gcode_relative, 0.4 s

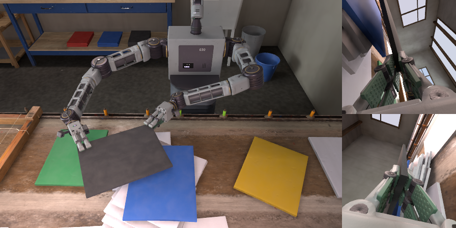R 793 -510 175, 82 57 5, 5 2 -100, 10. L 650 -239 173, 81 -58 3, -4 -1 100, 10. Camera 1432 -109 1000, -72 -3 -69, -3 100 -1

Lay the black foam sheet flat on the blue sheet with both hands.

T1 G91 G1 X49.7 Y75.5 Z-0.2 A0.2 B0.2 C1.2 S0.0
T2 G91 G1 X24.6 Y60.1 Z-0.8 A0.2 B-0.2 C10.0 S5.6
